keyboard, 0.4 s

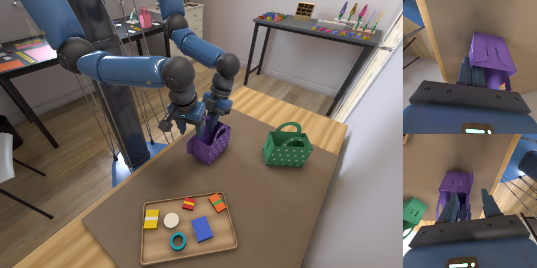R -23 416 443, 11 97 19, -93 3 37, 50. L 37 465 516, -22 94 -26, 76 1 -65, 5. Base. Camera 552, 1 69 72, 100 -2 0

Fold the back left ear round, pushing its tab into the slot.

R> d3 f4 s1 k11 q26 j3 z11
